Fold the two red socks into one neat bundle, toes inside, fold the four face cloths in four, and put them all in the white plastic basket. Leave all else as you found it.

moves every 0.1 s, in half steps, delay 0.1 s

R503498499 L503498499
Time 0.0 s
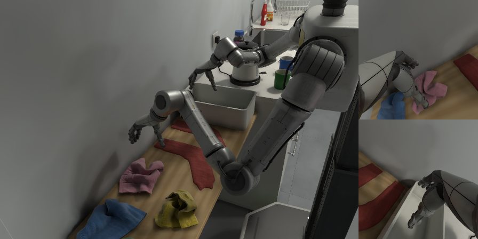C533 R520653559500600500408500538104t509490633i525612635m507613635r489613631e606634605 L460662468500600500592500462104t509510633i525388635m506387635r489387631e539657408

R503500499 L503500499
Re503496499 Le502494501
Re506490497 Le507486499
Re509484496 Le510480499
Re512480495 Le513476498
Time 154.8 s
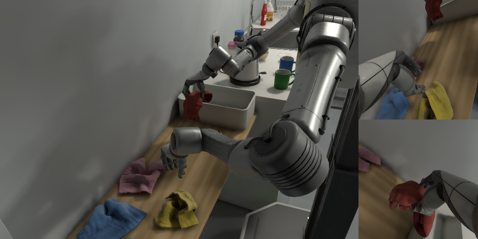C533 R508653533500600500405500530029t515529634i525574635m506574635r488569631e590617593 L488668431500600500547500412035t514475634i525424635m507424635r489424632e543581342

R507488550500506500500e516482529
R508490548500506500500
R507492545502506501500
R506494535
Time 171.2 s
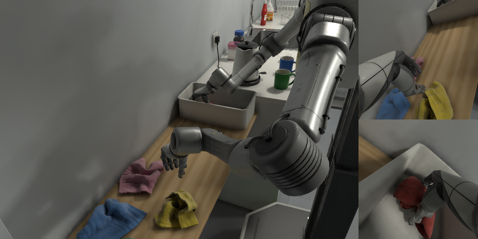C533 R516697582500600500410500544101t509493634i525611635m506609636r489608633e617618604 L488668431500600500547500412035t514475634i525424635m507424635r489424632e543581342

Rt500499500r500503499
hold
hold
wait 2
R502490501
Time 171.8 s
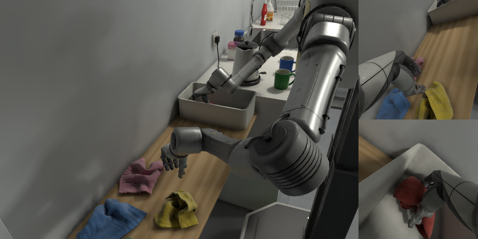C533 R516697582500600500410500544104t509491633i525611635m506611635r489612632e617618604 L488668431500600500547500412035t514475634i525424635m507424635r489424632e543581342

R502478501
R503466499
R503458499500502500500e496480516
R503448499e494474519
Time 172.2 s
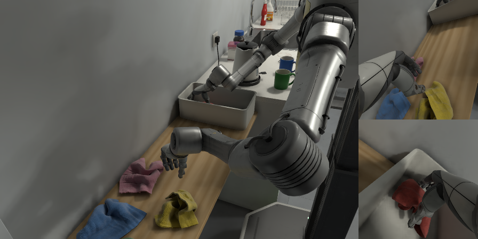C533 R516691582500600500411500545104t509491633i525611635m506611635r489612632e617615606 L488668431500600500547500412035t514475634i525424635m507424635r489424632e543581342

R501442498500500500500e494474519
R502440496e494474519
R502436496e494472519
R502432496e491470520
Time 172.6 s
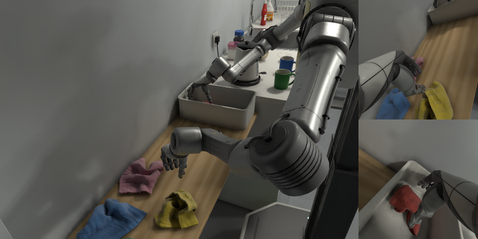C533 R516678581500600500411500545104t509491633i525611635m506611635r489612631e617610610 L488668431500600500547500412035t514475634i525424635m507424635r489424632e543581342

R503432495t500502500m500499500r500499500e492470518
R502436492500498500500t500503501r500498500e490472518
R503444490t500509502i499496501m500497500e491474513
R504458489500498500500t500501500i500498500m500499500
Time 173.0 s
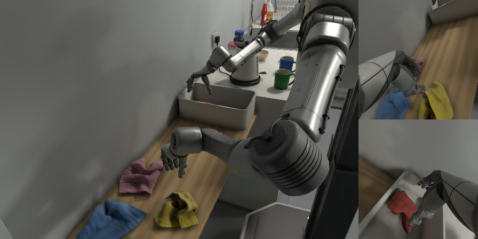C533 R516665579500600500410500544100t509494634i525610636m506610635r489610631e616604614 L488668431500600500547500412035t514475634i525424635m507424635r489424632e543581342

R503468486500498500500t500505501i500499500m500499500r500496500
R501478478500496500500t500497499m500499500r500499500
R499482468500494500500t500501499i500497500m500495500r500496500
R496486457500494500500t500501499i500495500r500495500
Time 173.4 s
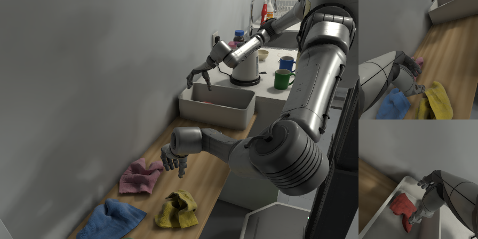C533 R516660575500600500409499542096t510496634i525608636m506608635r489608631e614603614 L488668431500600500547500412035t514475634i525424635m507424635r489424632e543581342

R495488447500494500500t501504500i500494500m500494500r500494500
R491488438500492500500t501504500i500494500m500495500r500495500
R490490435500492500500t501506500i500495500m500494500r500495500e459512480
R491492433500492500500t501508500i500493500m500495500r500495500
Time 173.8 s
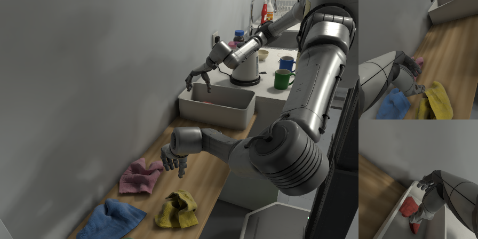C533 R514658562500600501407499537083t510501634i525600636m506601635r489601631e607606610 L488668431500600500547500412035t514475634i525424635m507424635r489424632e543581342

R490492431500490500500t502509500m500494500r500494500
R491494433498492499500t501504500i500494500m500495500
R490496435498492499500t501504500i500495500m500494500r500494500
R492498441500492500500t501504500m500495500
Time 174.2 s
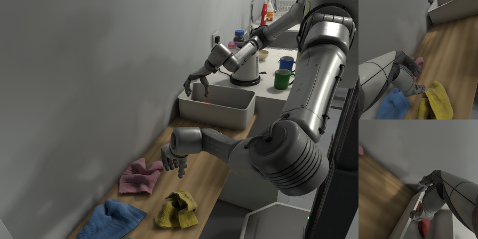C533 R511657548500600500405500531069t512509634i525593636m506594635r489594631e599610604 L488668431500600500547500412035t514475634i525424635m507424635r489424632e543581342

R491500445500494500500t501505500i500496500m500495500r500494500e463512473
R490502447500494500500i500496500m500495500r500495500e463510473
R490504447500494500500t501504500i500496500m500495500r500495500e466512470
R490506447499494502500t501504500i500495500m500495500r500495500e469514465
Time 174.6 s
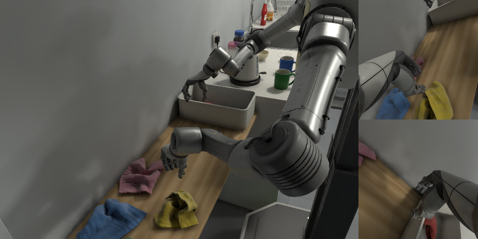C533 R509658537500600501404500527058t513514634i525588636m506588635r489588631e591613598 L488668431500600500547500412035t514475634i525424635m507424635r489424632e543581342

R490508447499494502500t501504500i500495500m500495500r500495500e471514466
R490512447500494500500t501504500i500495500m500495500r500495500
R489514449500494500500t501505500i500495500m500495500r500495500
R489516449i500494500m500495500r500495500
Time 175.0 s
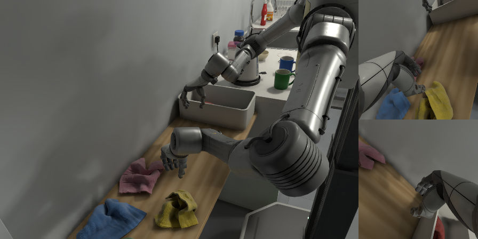C533 R506660525500600501403500523047t513519634i525582636m506581635r489582631e585616590 L488668431500600500547500412035t514475634i525424635m507424635r489424632e543581342

R489516449499496502500t501503500i500494500m500495500r500495500
R490516451499494502500t501503500
R492516457t501503500e478504470
R493514467500496500500t500501500i500498500e481502476
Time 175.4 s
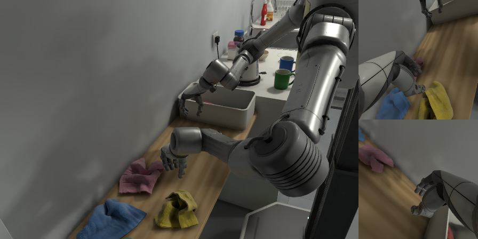C533 R503664515500600501402500520038t514523634i525576636m506576635r489577631e580619582 L488668431500600500547500412035t514475634i525424635m507424635r489424632e543581342

R496508477t500506499i500495499m500497499e487502482
R499504490t500500501i500500499m501500500
Rt500501500i500501500
Rm500501500
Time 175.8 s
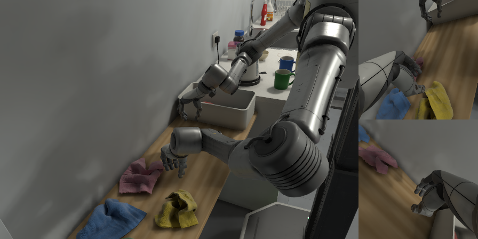C533 R502666512500600501402500519035t514525634i525575635m507576635r489577631e579619580 L488668431500600500547500412035t514475634i525424635m507424635r489424632e543581342

hold
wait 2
R497498494498494499500
R491500488498488499500
R482500479500482500500
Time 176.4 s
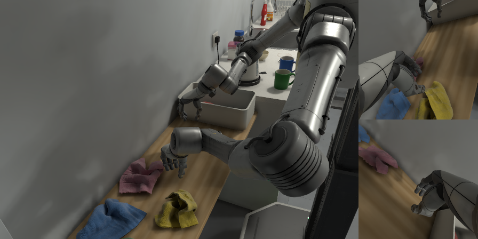C533 R501666511500600500401500516035t514525634i525576635m506576635r489577631e578619580 L488668431500600500547500412035t514475634i525424635m507424635r489424632e543581342

R478502474500476500500t500501500i500498500m500499500r499498500
R472504468500470500500i500499500m500500501r499497500
R468508467499468502500t500508499i500495499m500498500r500497500
R466510466497468501500t500500501i500498500m500499500
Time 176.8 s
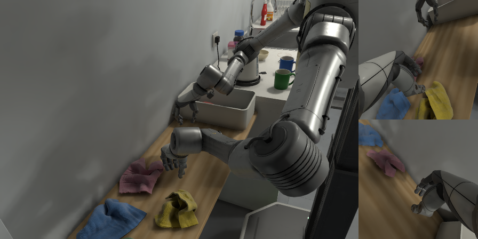C533 R496667505501600501400501498033t515526634i525574635m506576635r488574631e572615578 L488668431500600500547500412035t514475634i525424635m507424635r489424632e543581342

R466510466497466501500t500499500i500499500e464474487
R467512464499466502500t500508498i499495499m500496499e463472484
R467514464499466502500t500501500i500501500m500499500
R467514464498466499500t500504500i500498500
